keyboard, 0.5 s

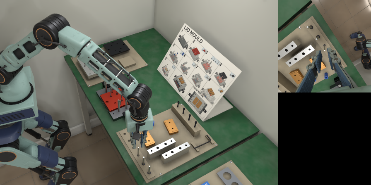R 9 957 614, 0 100 0, -99 0 -16, 20. Base. Camera 1059, 1 73 68, 100 -1 0

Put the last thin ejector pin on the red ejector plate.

> f19
